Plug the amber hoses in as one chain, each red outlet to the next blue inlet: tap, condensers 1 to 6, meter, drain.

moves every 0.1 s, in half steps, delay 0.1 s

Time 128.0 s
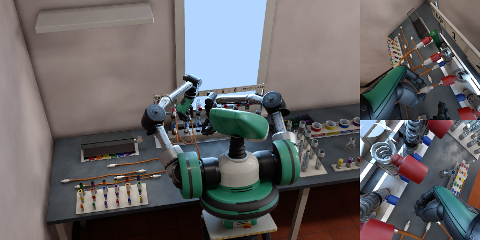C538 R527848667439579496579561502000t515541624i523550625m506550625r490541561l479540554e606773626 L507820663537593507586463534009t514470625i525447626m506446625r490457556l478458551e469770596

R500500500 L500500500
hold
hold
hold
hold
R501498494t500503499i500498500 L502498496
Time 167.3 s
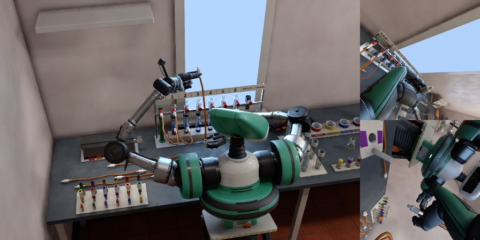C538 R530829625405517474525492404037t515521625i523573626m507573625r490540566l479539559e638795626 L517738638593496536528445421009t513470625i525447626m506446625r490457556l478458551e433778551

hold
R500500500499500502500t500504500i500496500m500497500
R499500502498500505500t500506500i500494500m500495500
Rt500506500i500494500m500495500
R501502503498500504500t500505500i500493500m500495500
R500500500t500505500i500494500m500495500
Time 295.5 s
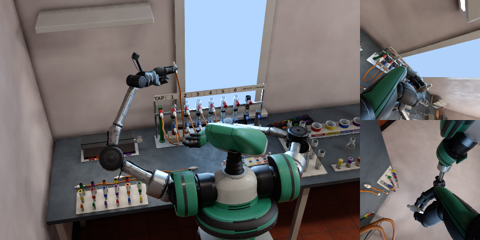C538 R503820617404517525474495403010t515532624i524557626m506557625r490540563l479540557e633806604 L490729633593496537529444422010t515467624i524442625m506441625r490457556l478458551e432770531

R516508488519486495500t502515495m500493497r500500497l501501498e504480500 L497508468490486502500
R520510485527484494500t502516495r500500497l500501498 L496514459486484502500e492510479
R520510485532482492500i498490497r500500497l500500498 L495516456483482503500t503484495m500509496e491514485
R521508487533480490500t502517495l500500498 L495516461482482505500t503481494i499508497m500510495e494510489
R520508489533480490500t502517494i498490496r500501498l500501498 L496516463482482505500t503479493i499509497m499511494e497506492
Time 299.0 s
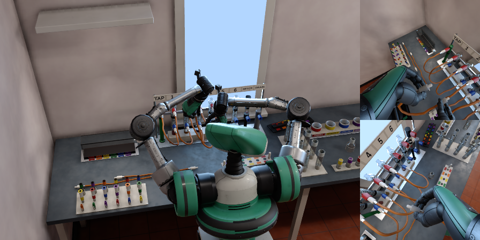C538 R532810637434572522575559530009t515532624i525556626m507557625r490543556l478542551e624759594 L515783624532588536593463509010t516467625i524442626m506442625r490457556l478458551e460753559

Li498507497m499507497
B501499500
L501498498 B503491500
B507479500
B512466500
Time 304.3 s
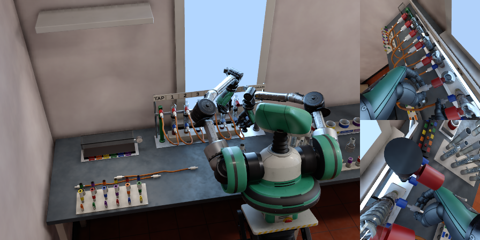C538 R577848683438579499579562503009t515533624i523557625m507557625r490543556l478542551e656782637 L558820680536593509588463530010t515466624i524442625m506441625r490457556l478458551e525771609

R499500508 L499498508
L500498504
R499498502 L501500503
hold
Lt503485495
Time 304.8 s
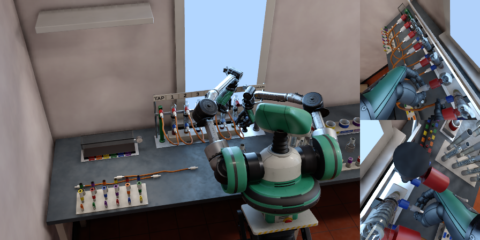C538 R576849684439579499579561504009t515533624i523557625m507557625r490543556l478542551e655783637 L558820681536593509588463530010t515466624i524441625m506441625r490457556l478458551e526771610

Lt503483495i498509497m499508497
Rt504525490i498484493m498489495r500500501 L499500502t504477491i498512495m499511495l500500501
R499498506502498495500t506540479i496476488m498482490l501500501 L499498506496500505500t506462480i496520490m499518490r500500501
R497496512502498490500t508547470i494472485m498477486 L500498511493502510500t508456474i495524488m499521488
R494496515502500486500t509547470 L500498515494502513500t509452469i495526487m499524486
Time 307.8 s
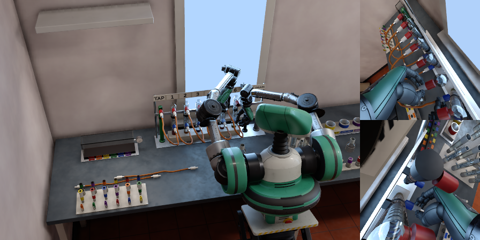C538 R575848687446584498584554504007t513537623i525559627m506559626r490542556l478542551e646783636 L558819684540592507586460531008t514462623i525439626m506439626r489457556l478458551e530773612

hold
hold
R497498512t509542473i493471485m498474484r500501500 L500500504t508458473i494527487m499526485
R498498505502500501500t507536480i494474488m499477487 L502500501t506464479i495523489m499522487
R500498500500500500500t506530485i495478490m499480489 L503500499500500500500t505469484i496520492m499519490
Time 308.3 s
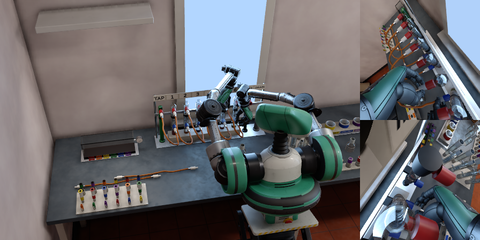C538 R575848687449586499586551504007t514537623i525559627m506559626r490543556l478542551e645783636 L558819684540592507586460531008t514462623i525440626m506439626r489457556l478458551e530773611

R499500497t505527488i496480492m499482491 L503500499t504473487i495517493m500517492
Rt505527489i495479492m500481491 Lt504473488i495517493m500518492
Rt504526490i495480493m501483492 Lt504475490i496517494m501517493
R497500497498500499500t504525490i496481493 Lt504476490i497517494m500516492
Rt505525490i498482493m503485492 Lt504477491i497516495m500515493
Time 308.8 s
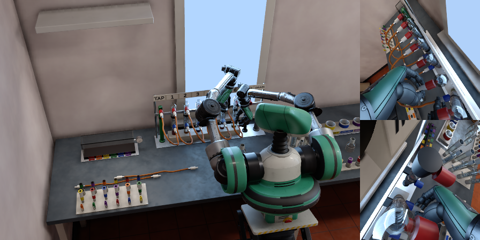C538 R575848687449586499586551504008t514535624i524558627m505558627r490543556l478542551e645783636 L558819684539592507586461531009t515463624i525440626m507439627r489457556l478458551e529773611

Rt504524491m500485493
Rt503523491i496483493 Lt502483494i497511496m499511495
R496500498500498500500t502516495i497489496m500491495r500499502l500499501 Lt501494498i499504498m500504498
Rt501502498i499502498m499502497r500499504l501499503 Lt500501500i500499500m501500500
Rt500491500i501512499m500510498r500496507l501498507 Lt500501500i500499500m500499500
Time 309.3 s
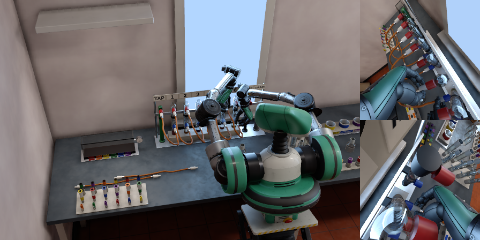C538 R575848686449586499586551504010t515535624i524560627m507559626r490542558l478541552e645783636 L558819684539592507586460531011t515464624i526438626m507438627r489457556l478458551e529773611

Rt500489501i500510499m500510499r500498507l500499505 Lt500502500i499499500m500499500
Rt500490501i499508499m500509500 Lt500502500i499498500m500498500
Rt500496500i499502499m500503500r500501503l500500502 Lt500506500i499495499m500495499r500501501l500501501
Ri499500500r500500502 Lt500507500i499494499m500494498r500500503
R501498498t500501500 Li499496499r500501504l500501504
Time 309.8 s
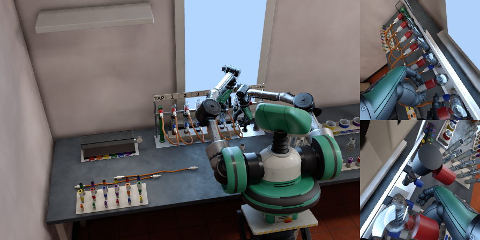C538 R575848686449586499586551504031t515524624i524570625m507570625r490540566l478539558e645783636 L559820684540592507586460531023t515470624i524433626m507433626r490458557l478459552e529773611

Rl500500501 Li500499500m500499500r501503505
Ri500499500 Li500501500m500501500r500502506l501501506
hold
Lr500499503l501501504
R503496499 L499496497r500500502
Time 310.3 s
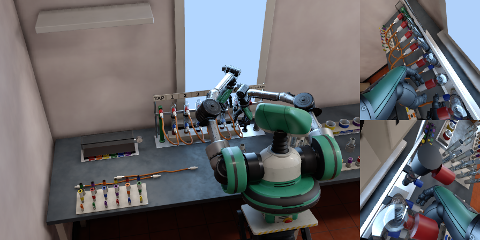C538 R575848686449586499586551504029t515525624i523569625m507569625r490540566l478539559e645783636 L559820684540592507586460531026t515473624i524432626m507432625r490460565l479461559e529773611

R506492496 L496492494l500500501
R510486491 L494484489
R515480487 L493476482
R522472479 L490468474500498500500
R529466474502500501500e542466494 L484464467
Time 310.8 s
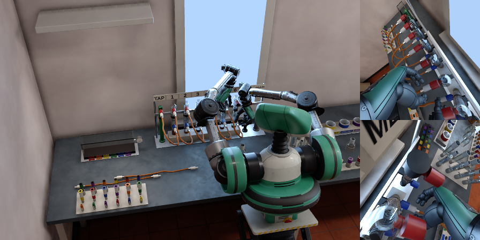C538 R578844684449586499586551504029t515525624i523569625m507569625r490540566l478539559e650779636 L557815681539592507586460532026t515473624i524432626m507432625r490460566l479461560e525770609

R543466471506502501500 L469466456500496500500e456466465
R559468471511504500500 L455472448502492501500e444462453
R577472473520506500500 L439482440503488503500e431470443
R593480473524508500500 L425492436503486503500
R601482475529510500500 L417494435503482503500
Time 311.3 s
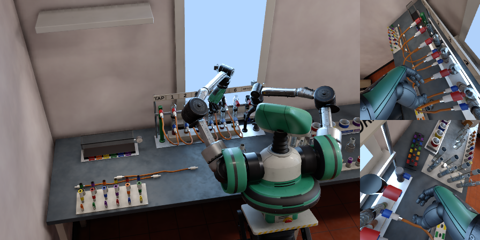C538 R595837677449585513586551507029t515525624i523569625m507569625r490540566l478539559e671769630 L544809667537592513584461538026t515473624i524432626m507432625r490460566l479461560e509763596

R605484474530510500500 L414496432503480503500
R605484474527510499500 L414498432504480506500
R605484474519510497500 L414498432504480506500
R605484476511510496500 L414498433503482503500e442514424
R604484478505512493500 L417498435503484503500e448518425
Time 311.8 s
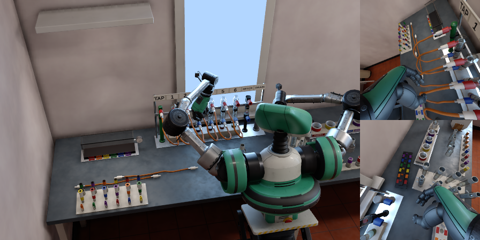C538 R623832671451580535587549510029t515525624i523569625m507569625r490540566l478539559e698769616 L521809650531592523577461550026t515473624i524432626m507432625r490460566l479461560e490765577

R603482480499512493500e576540451 L426498441503486503500e457522433
R606484479497512492500 L435498449501488503500
R607484481495512491500 L454498465499492502500
R607484481495512491500e557556444 L472498479499496502500
R607484481494512493500 L487500490
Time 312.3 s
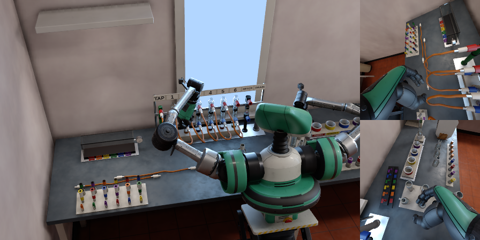C538 R650828666460583539590544500029t515525624i523569625m507569625r490540566l478539559e717781601 L506809639527592527573462556026t515473624i524432626m507432625r490460566l479461560e482771564

R607484481494512493500
R605480481494512493500
R606482479492512492500
R607482480491510491500
R604484482489508491500
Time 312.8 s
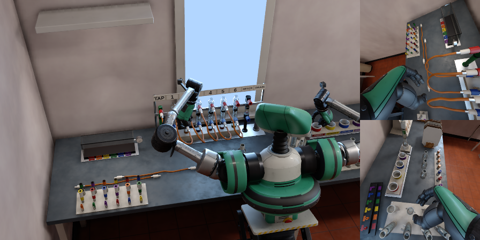C538 R678823660468586539591539489029t515525624i523569625m507569625r490540566l478539559e726796586 L505809639527592527573462557026t515473624i524432626m507432625r490460566l479461560e482771564

R580488487490506493500
R556490492491504496500
R543492493493502497500
R540492494493502495500
R536494494495502496500
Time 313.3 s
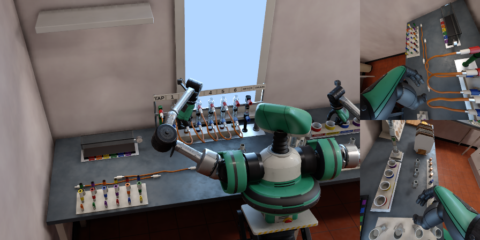C538 R694821657473590534592535483029t515525624i523569625m507569625r490540566l478539559e727801580 L505809639527592527573462557026t515473624i524432626m507432625r490460566l479461560e482771564

R528496495496502498500
R517496497498502499500
hold
hold
hold
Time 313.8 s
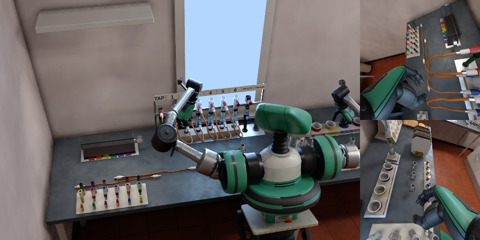C538 R698821657474591533593533482029t515525624i523569625m507569625r490540566l478539559e728800578 L505809639527592527573462557026t515473624i524432626m507432625r490460566l479461560e482771564

B500501500
B499505500
B498512500
B498520500
B497529500
B496536500
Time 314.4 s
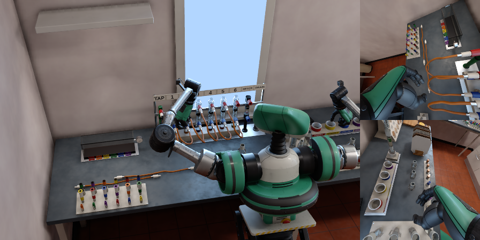C538 R693821655474591533592533482029t515525624i523569625m507569625r490540566l478539559e720800576 L500808637527593527573462557026t515473624i524432626m507432625r490460566l479461560e474771562

B495543500
B495549500
B494554500
B493557500
B493560499
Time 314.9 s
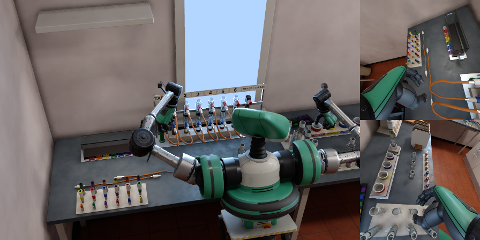C538 R669821648474591533593533482029t515525624i523569625m507569625r490540566l478539559e695800569 L476809630527593527573462557026t515473624i524432626m507432625r490460566l479461560e449771554

B493561499
B493561500
B493560500
B494558500
B494554500
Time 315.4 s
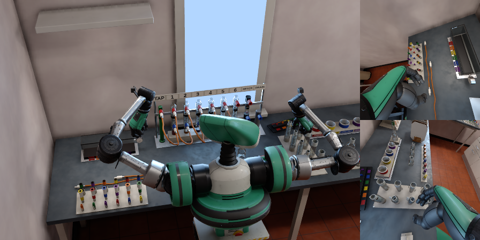C538 R638821638474591533593533482029t515525624i523569625m507569625r490540566l478539559e665800559 L445809621527592527573462556026t515473624i524432626m507432625r490460566l479461560e419771545

B495550500
B495544499
B496537500
B496530500
B497522500
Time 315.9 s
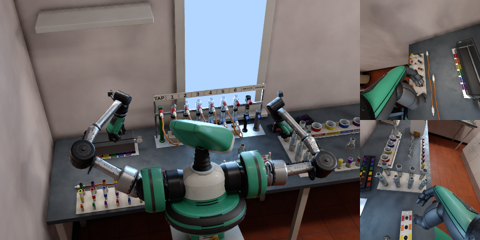C538 R615820631474591533593533482029t515525624i523569625m507569625r490540566l478539559e644800553 L422809614527592527573462556026t515473624i524432626m507432625r490460566l479461560e398771539

B498513500
hold
hold
hold
hold
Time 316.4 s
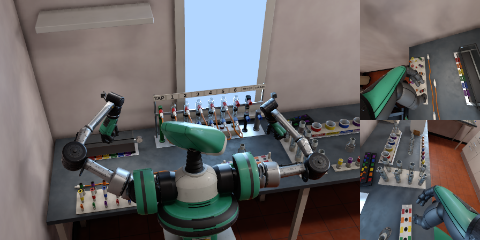C538 R611821630474591533593533482029t515525624i523569625m507569625r490540566l478539559e640800552 L418809613527592527573462556026t515473624i524432626m507432625r490460566l479461560e395771538

hold
hold
hold
hold
L502506501497496501500
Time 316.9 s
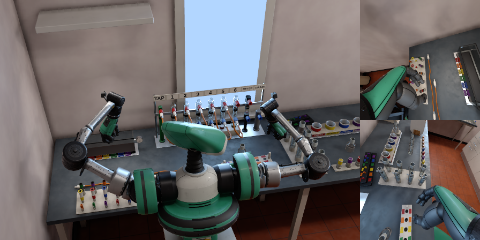C538 R611821630474591533593533482029t515525624i523569625m507569625r490540566l478539559e640800552 L418809612527592527573462556026t515473624i524432626m507432625r490460566l479461560e395771538

L500518500497490501500
L501534498495484502500
L503546499492476503500
L504556500488470503500
L504564502488466503500
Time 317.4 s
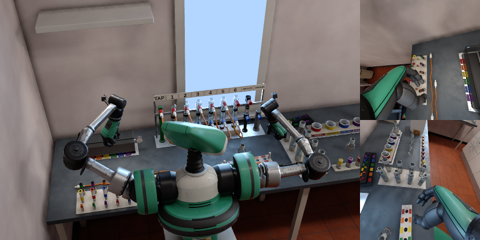C538 R611821630474591533593533482029t515525624i523569625m507569625r490540566l478539559e640800552 L418817612522594525565467568026t515473624i524432626m507432625r490460566l479461560e395772542

L502566501488464503500
L503564499488464503500e509506528
L503562499488464503500e510506531
L502560501488464503500e510512533
L502560501488464503500e511512533
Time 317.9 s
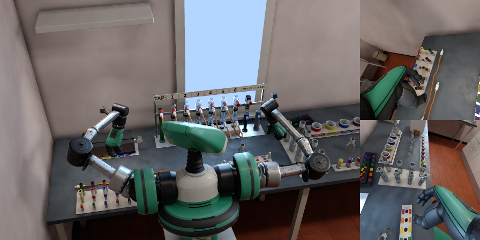C538 R611821630474591533593533482029t515525624i523569625m507569625r490540566l478539559e640800552 L419834613511597519540478589026t515473624i524432626m507432625r490460566l479461560e398775550

L503562499486464502500
L504560502488464503500
L504558502488464503500
L502564501488464503500
L502570501488466503500
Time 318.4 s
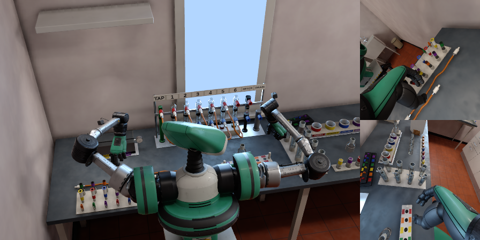C538 R611821630474591533593533482029t515525624i523569625m507569625r490540566l478539559e640800552 L419850613504600509509491599026t515473624i524432626m507432625r490460566l479461560e401780558

L502572501488468503500
L502568501490472502500
L502554501495480502500
L502536501497488501500
L501516498
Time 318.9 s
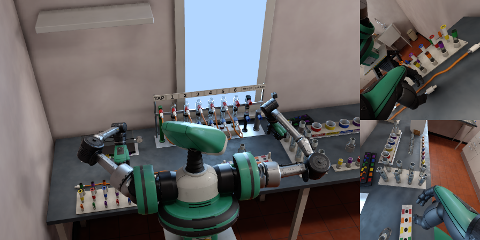C538 R611821630474591533593533482029t515525624i523569625m507569625r490540566l478539559e640800552 L420867613500600500484500599026t515473624i524432626m507432625r490460566l479461560e403788565

hold
hold
hold
L500508500i500501500
L501516498t501495499i499504499m499503499r500500499l500500499
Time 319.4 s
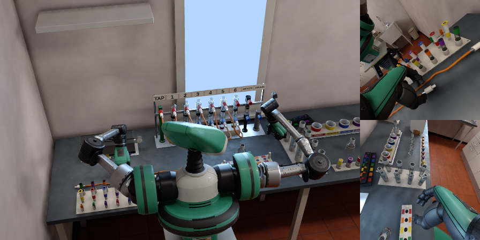C538 R611821630474591533593533482029t515525624i523569625m507569625r490540566l478539559e640800552 L420869613500600500483500599026t515473624i524433626m507432625r490460566l479461560e403789565

L501524498t500499501i500503500m500502500r501500500l501500500
L501528498t500497500i500502500m500502500r500500499e500520504
L501528498t501490497i499506498m500505498r500499498l500500498e500520504
L501522498t500501500i500499500m500501500r500500501l500500501e499516502
L500514500500502500500t500504501i500498501r500500501l500500501
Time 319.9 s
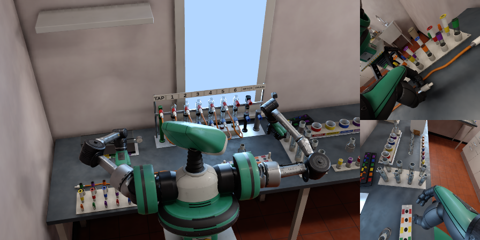C538 R611821630474591533593533482029t515525624i523569625m507569625r490540566l478539559e640800552 L420876612500600500483500599014t515466623i523438624m506437624r490460565l479461559e404793566

L500508500i501497501
L500506500
hold
Lt499502501m500498502
Lt499503501
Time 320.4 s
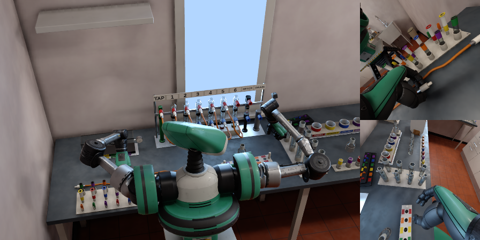C538 R611821630474591533593533482029t515525624i523569625m507569625r490540566l478539559e640800552 L420876612500600500484500599019t515470624i524435625m506436625r490460566l479461560e404793566

hold
Lm500497501
Rt500496500i500504500m500503500 Lt500498500i500504500m500503500
Lt500496500i500505500m500504500
Li500505500m500505500
Lt500495500i500505500m500505500
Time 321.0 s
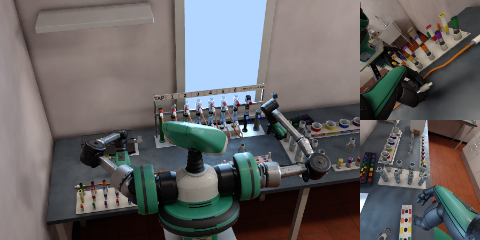C538 R611821630474591533593533482036t515521624i524572625m507572625r490540566l478539559e640800552 L420876612500600500484500599014t515468624i524439626m506439625r490460566l479461560e404793566

Lt499500500i499501500m500505500
Lm500505500
Lt500494498i499505498m500502498
Lt501485496i499509498m499505497r500500497l500500498
Lt502477492i498511496m499508495l501500497
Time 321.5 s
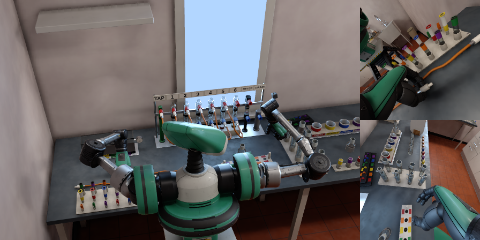C538 R611821630474591533593533482036t515521624i524573625m507572625r490540566l478539559e640800552 L420876613500600501484499599010t515468624i524441626m506443625r490460565l479461559e404793566

Li498511496m499509496r500500497
R499500497 Lr500500497l501499497
R500500491497502503500 Lr500500497
R499498482494506508500 L499504497t502478492i498511496r500500497l500500498
R498498471488510512500 L499500497r500500497l500500498
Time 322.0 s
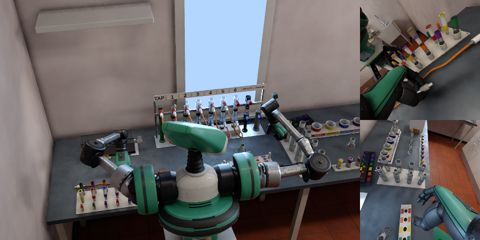C538 R611821628472591532591535479036t515521624i524573625m507572625r490540566l478539559e641799550 L420876613500600501484499599009t515467624i524441625m506443625r490460560l479460555e404793566

R496496459484512517500 L502496496500500500500
R495496447481514522500 L503486497502502501500i498512496r500499498l500499498
R495494441481516524500 L503474499504504500500
R496496439478518525500e500466456 L505462498507506499500
R491496441475518526500e498462455 L509456500507506499500r499499499l500499499
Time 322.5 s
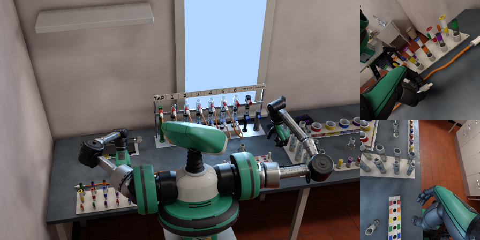C538 R609820614458588521579547461036t515521624i524573625m507572625r490540566l478539559e641792541 L420871612500600503486497599009t515466624i524441626m506443625r490459558l479459552e402791563

R478494451477518527500e496468470 L511450500509508500500
R462494462477516527500e495472487 L513444499511510500500
R442492472475516526500e497478507 L516436498513512499500r500499499l500500499
R427492481475518526500e497482523 L518430499515514500500
R420490489477518527500e497484527 L522424501518516499500
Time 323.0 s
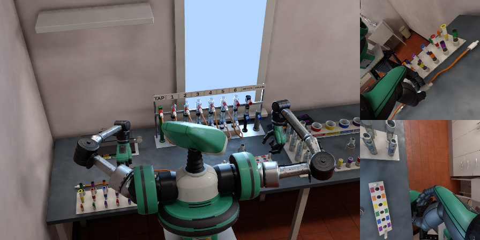C538 R596818604441580512559553439036t515521624i524573625m507572625r490540566l478539559e640784539 L424856612501599515496485599009t515466624i524442626m506443625r490458556l478458551e399783557

R417490490477518527500e496488529 L526418501518518499500
R415490489477518527500e499504532 L530414500521520498500
R415492489477518527500e501518533 L534412502524522500500
R414492491479518528500 L538412504526522501500
R414492491477518527500 L540416504527524499500
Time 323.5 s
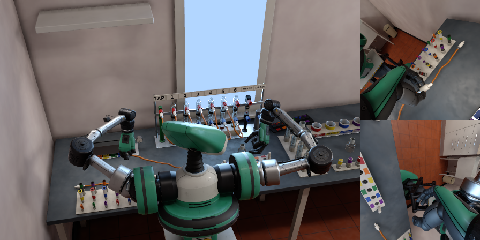C538 R574815602425566508535550421036t515521624i524573625m507572625r490540566l478539559e640786547 L433833613506594534514465593009t515466624i524442626m506443625r490458556l478459551e397776549

R415490489476518529500 L541418505527524499500
R413492488476518529500 L543424506527526499500e504474482
R413492488479518528500 L545428507527526499500e505474485
R413492488479518528500 L547432508529526500500e504478486
R413490488477518527500 L548438510529526498500e503482488
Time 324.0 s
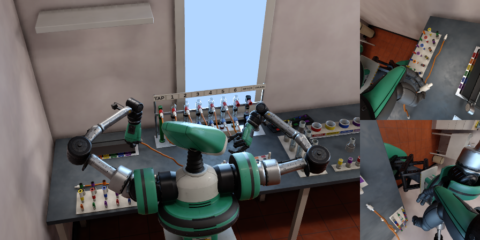C538 R551812599413547510510537408036t515521624i524573625m507572625r490540566l478539559e640792554 L445813616516582554533443575009t514466624i524442626m506443625r490458556l478459551e398770544

R413492488477518527500 L550444511529526498500e504484491
R414492491479518528500 L550448511529526500500e505486493
R421494496479518528500 L551450514529526500500e505486493
R435496509477518527500 L551454514529526498500
R451498522477518527500 L551456514529526498500
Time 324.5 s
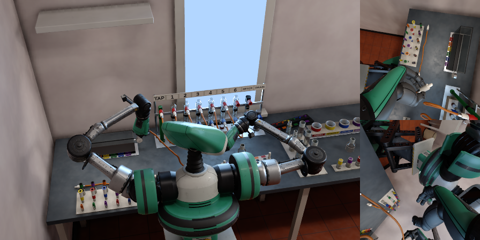C538 R530809598406528516488517402036t515521624i524573625m507572625r490540566l478539559e638800560 L459798619532565569547426548009t514466624i524442626m506443625r490458556l478459551e399766543

R467502536480518526500 L549462513529528500500
R480504539484516521500 L544464515529526500500
R491502531489510515500 L541470516529526498500
R496500520493506510500 L537472514529526498500
R496500509 L534476513529528498500
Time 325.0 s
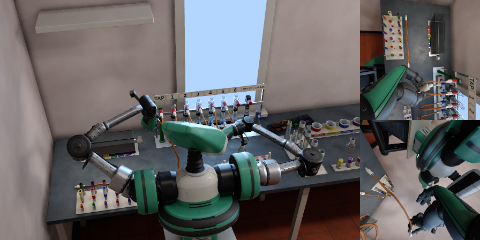C538 R525809606404515524476501403036t515521624i524573625m507572625r490540566l478539559e637805563 L471789623549546574555418515009t513466624i524442626m506442625r490458556l478459551e399766542

R499500502499502502500 L531478514529526498500
R500500500 L528480517529526500500e490510489
L524480515529526500500
L520480515529526500500
L518480514529526500500
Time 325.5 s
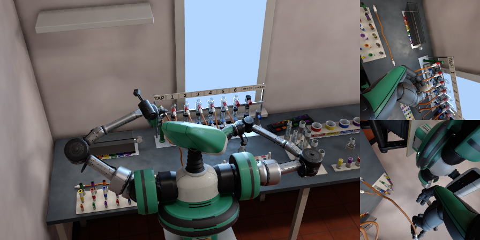C538 R525809607404514525475500403036t515521624i524573625m507572625r490540566l478539559e637805563 L479782627567526570554418480009t513466624i524442626m506442625r490458556l478459551e396769540

L514476513527524499500
L512470512525524498500
L510464513525522498500
L508458512525520498500
L509450510522520499500
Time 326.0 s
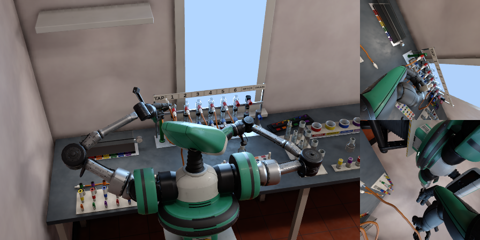C538 R525809607404514525475500403036t515521624i524573625m507572625r490540566l478539559e637805563 L482774630580510559546426451009t513466624i524442626m506442625r490458556l478459551e394774538

L509440509520520500500
L511434509520518500500e504490502
L512430507518516499500
L511428505516514498500
L511428505514512498500
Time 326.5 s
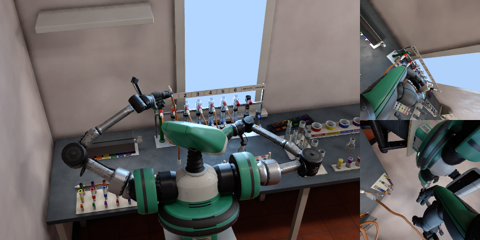C538 R525809607404514525475500403036t515521624i524573625m507572625r490540566l478539559e637805563 L485756631588501547536436432009t513466624i524442626m506442625r490458556l478459551e395772540

L508426506512510499500
L509428504511508500500
L508434501509508500500
L508440501507506499500e514480508
L506446501507504499500
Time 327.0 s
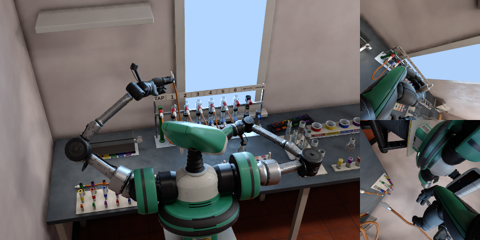C538 R525809607404514525475500403036t515521624i524573625m507572625r490540566l478539559e637805563 L488738632592497539530442424009t513466624i524442626m506442625r490458556l478459551e398768544

L506454501506504501500
L504462500504504500500
L503472499
L503480499503502499500
L502488501
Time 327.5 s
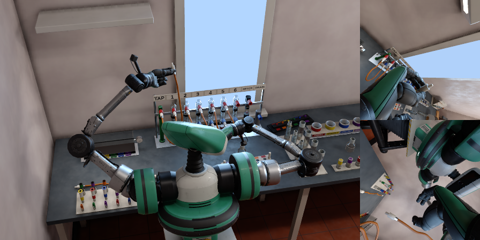C538 R525809607404514525475500403036t515521624i524573625m507572625r490540566l478539559e637805563 L489729632593495537528445421009t513466624i524442626m506442625r490458556l478459551e401765546

L500494500
hold
hold
hold
L500500500
